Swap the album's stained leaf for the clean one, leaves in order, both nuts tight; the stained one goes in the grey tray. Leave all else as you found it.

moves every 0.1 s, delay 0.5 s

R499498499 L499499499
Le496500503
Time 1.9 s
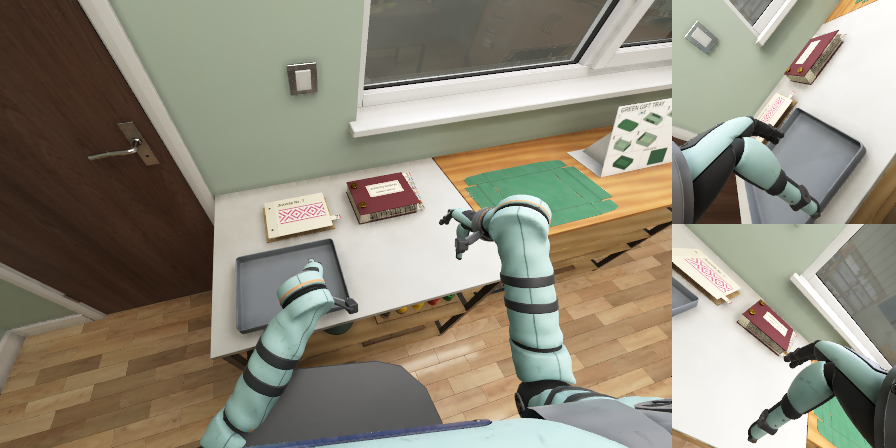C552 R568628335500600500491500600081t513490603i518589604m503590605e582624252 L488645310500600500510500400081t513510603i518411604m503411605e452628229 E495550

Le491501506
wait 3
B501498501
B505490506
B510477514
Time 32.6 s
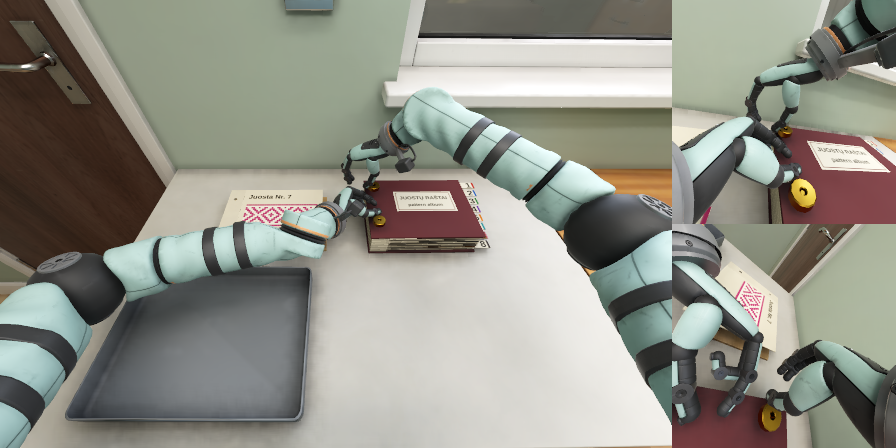C550 R514598357500600501411499546025t516525603i517563605m504563605e579559290 L520601341585549520522501403004t515472604i514448605m505463561e420578282 E498531

R507500496t493499499
Rt496503499
Rt498504500
hold
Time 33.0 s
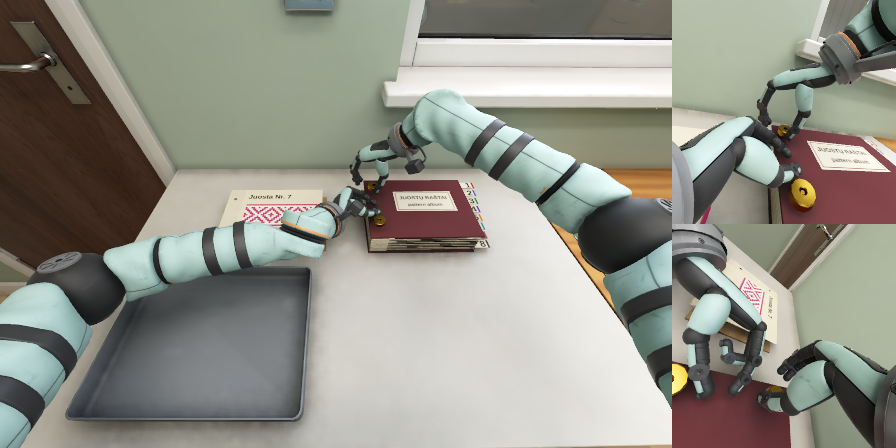C550 R519598357500600500412500548035t521515605i517563605m504563605e583559289 L520601341585550520522501403004t515472604i514448605m505463561e420578282 E498531

hold
hold
R497499501
R494500504
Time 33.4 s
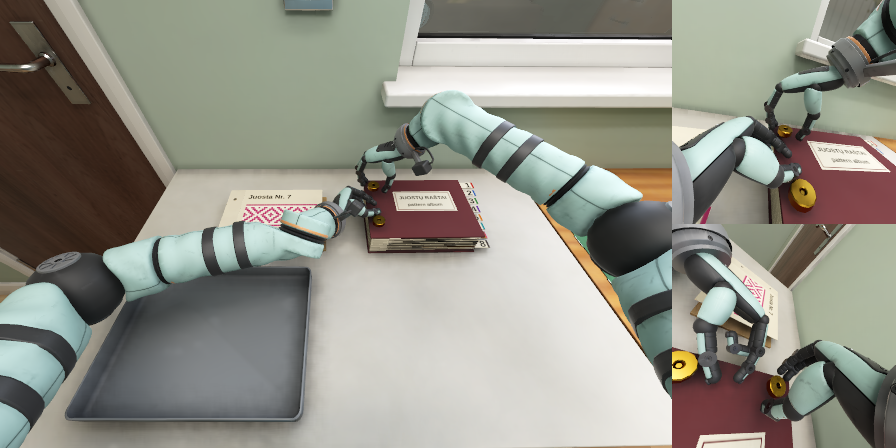C550 R521598356500600500412500548036t513514604i517563605m504563605e585559288 L520601341584550520522501403004t515472604i514448605m505463561e420578282 E498531

R496500507500502500500
R499500509500504500500
R497499510500504500500t500503499
R494499510501504500500t500505499
R490499507501504500500t500507499
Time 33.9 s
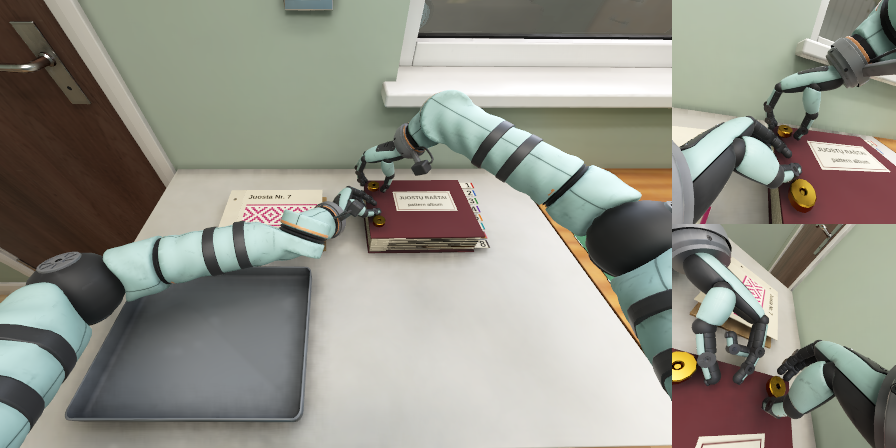C550 R520598357500600500412500548034t513516605i517563605m504563605e585559289 L520601341584550520522501403004t515472604i514448605m505463561e420578282 E498531

R489498504500505500500t501509499
R488498499500505501500t504510499
R490499495500504500500t505507500
R493499492500504500500t508505500
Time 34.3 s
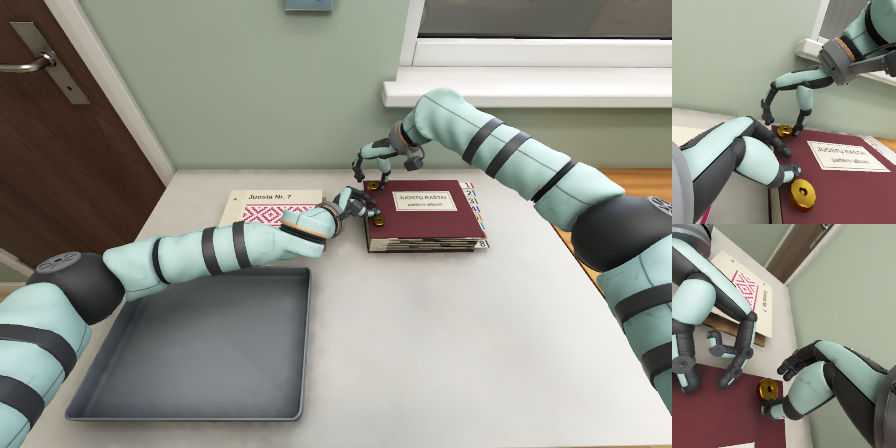C550 R519599361500600500415500552039t513511605i517563605m504563605e580559290 L520601341584550520523501403004t515472604i514448605m505463561e420578282 E498531

R497498490500505500500t509501501e507496498
R503499489500505500500t507498501
R507500490500505501500t504495501
R510500492500505501500t502492501
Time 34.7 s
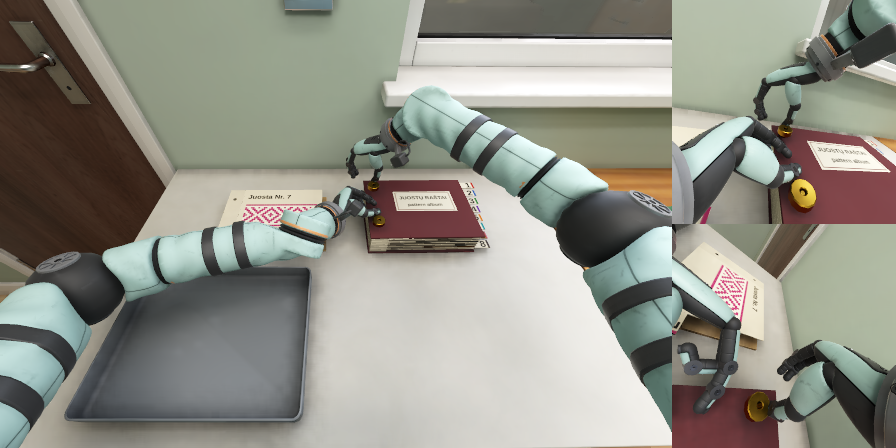C550 R515599363500600500418500557034t507516604i517563605m504563605e577558291 L520601341585550520522501403004t515473604i514448605m505463561e420578281 E498531

R513500494500504500500t499490502
R514500499500504500500t496489502
R512500503500504500500t494490501
R510500507500504500500t492493500
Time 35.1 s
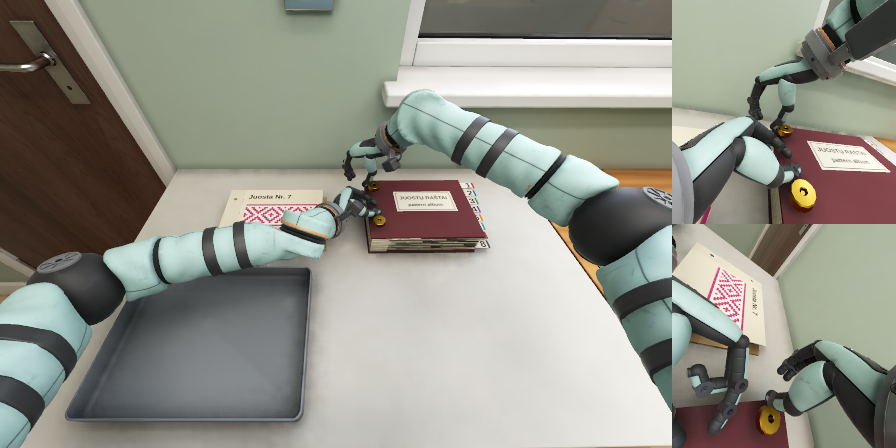C550 R514598359500600500422500563025t515525603i517563605m504563605e580557290 L520601341585549520522501403004t515472604i514448605m505463561e420578282 E498531

R507500510500504500500t492498500
R501499510500504500500t494501499
R497498510500504500500t496503499
R493498509500505500500t498505499
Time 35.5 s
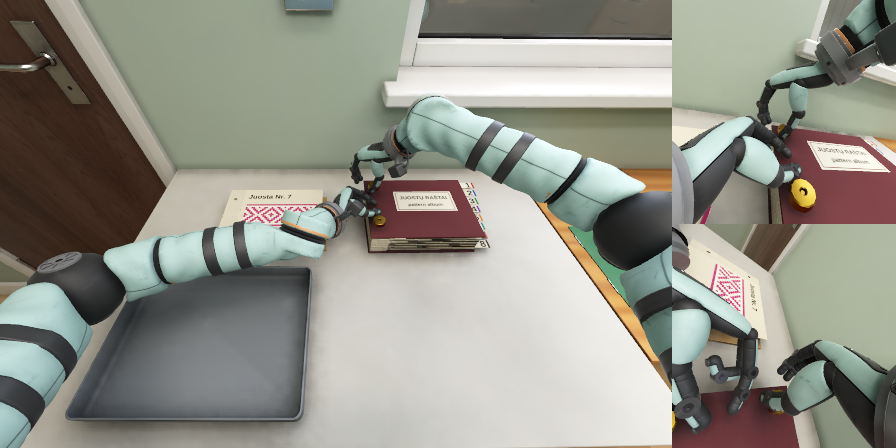C550 R518598357500600501426499568032t520518605i517563605m504563605e586556289 L520601341585549520522501403004t515472604i514448605m505463561e420578282 E498531

R491499506500505500500t500506500
R490499502500504500500t503506500
R490499498500504500500t506507500
R491499494500504500500t508506500
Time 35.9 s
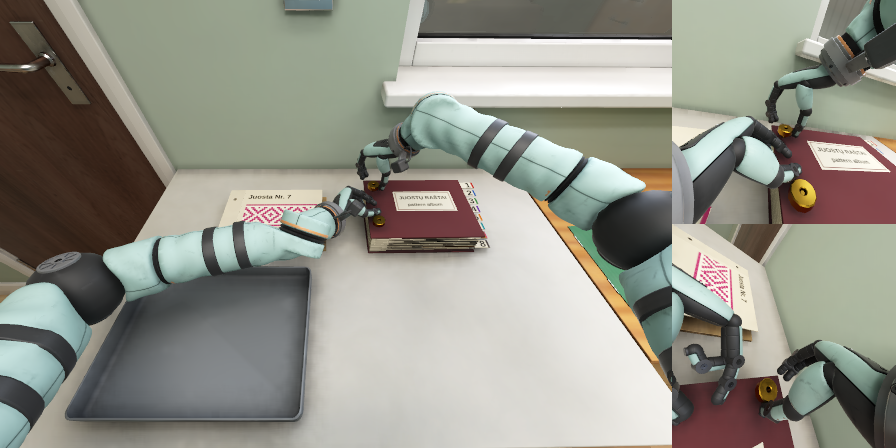C550 R520598362500600500431500573040t511510605i517563605m504563605e583556290 L520601341584550520522501403004t515472604i514448605m505463561e420578282 E498531

R493499490500505501500t510504501
R499499488500505501500t510499501
R504500487500504500500t509494502
R508501489500504500500t506491502
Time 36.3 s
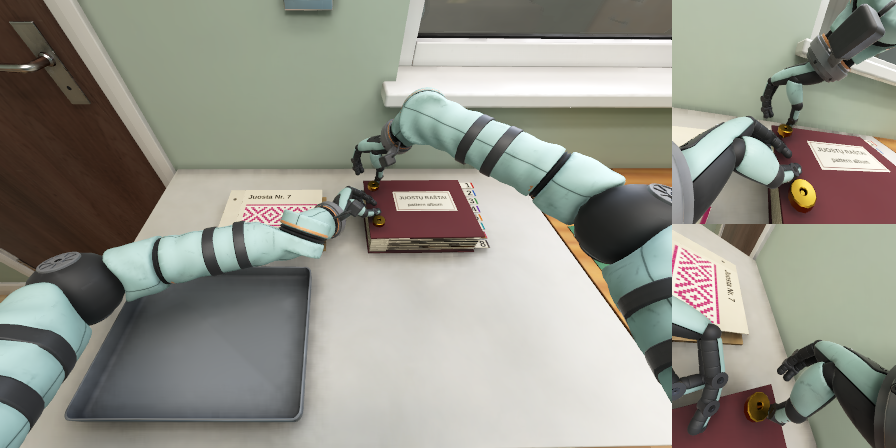C550 R517598364500600500436500577037t505513604i517563605m504563605e580555291 L520601341584550520523501403004t515472604i514448605m505463561e420578282 E498531

R511500492500505500500t502489502
R512500495500505500500t498488501
R513500499500504500500t495491501
R511499504500504500500t493494500
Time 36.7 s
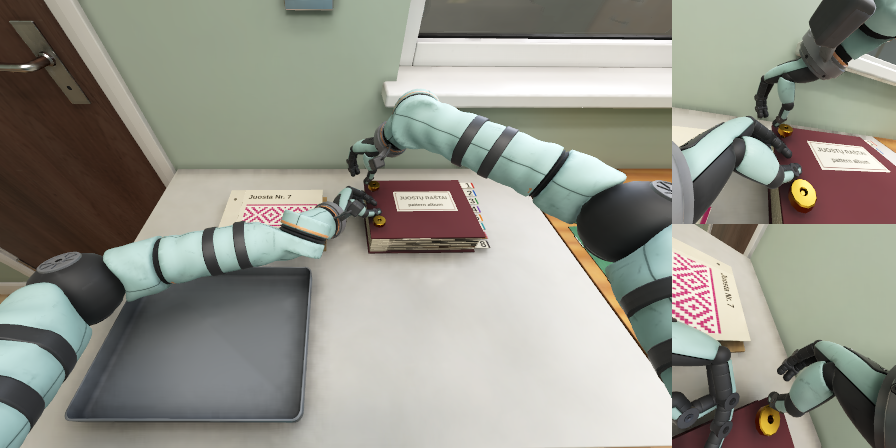C550 R515598361500600500441500581025t512525603i517563605m504563605e581554290 L520601341585549520522501403004t515473604i514448605m505463561e420578282 E498531

R508499508500504500500t493498500
R503499510500504500500t494501500
R500499511500504500500t496503500
R496499510500504500500t498505499
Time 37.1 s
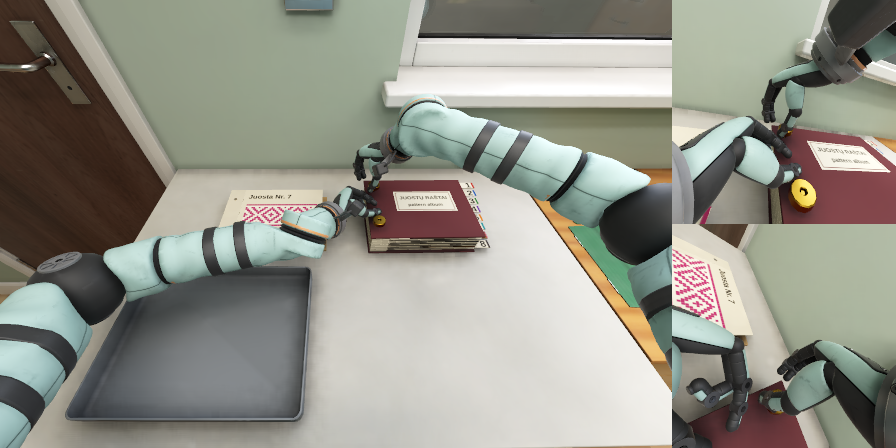C550 R518598358500600500447499585033t520517605i517563605m504563605e586554289 L520601341585549520522501403004t515472604i514448605m505463561e420578282 E498531

R493499508500504500500t501507499
R491498504500504500500t503508499
R490498501501505500500t505507500
R490499496501505500500t507506500
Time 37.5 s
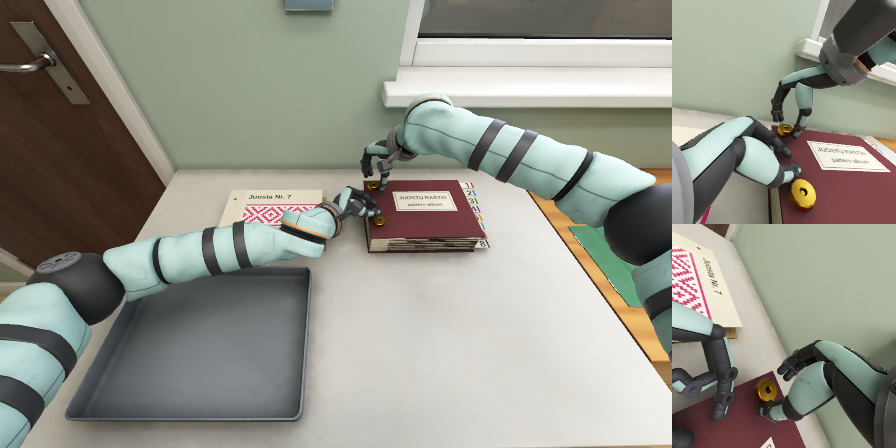C550 R521598361500600500452500588041t512509605i517563605m504563605e586553289 L520601341584550520523501403004t515472604i514448605m505463561e420578282 E498531

R491499492500504500500t508503501
R495499489500504500500t509499501
R500500487500505500500t507494501e505496498
R505501487500505500500t505491502
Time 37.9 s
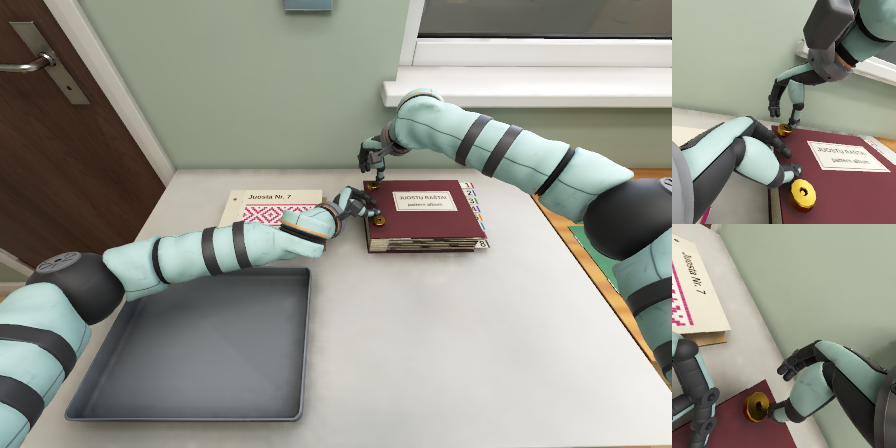C550 R519598365500600500457500590037t507513604i517563605m504563605e581553290 L520601341584550520522501403004t515473604i514448605m505463561e420578282 E498531

R508501489500504500500t502489502
R511500492499504500500t498488502
R512500495499504500500t495489501
R509500495t493493500
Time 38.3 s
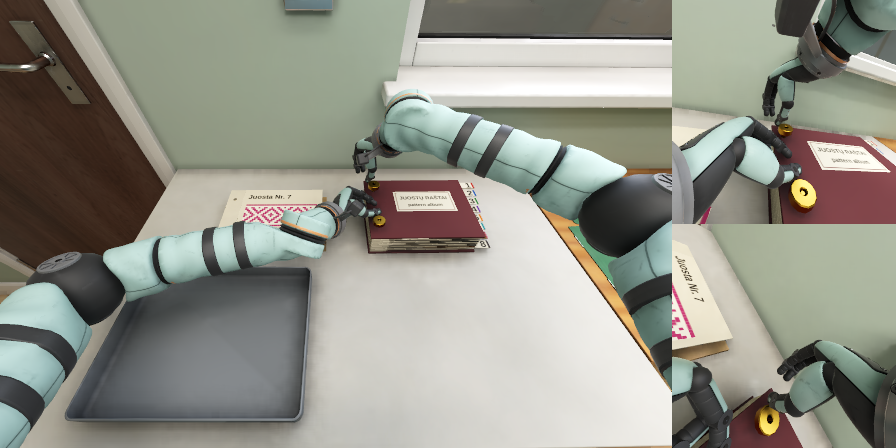C550 R516597363500600501463499593025t512525603i517563605m504563605e580552291 L520601341585549520522501403004t515473604i514448605m505463561e420578282 E498531

R505499492t494497500
R502499494500500500500t496502499
Rt499505500
hold
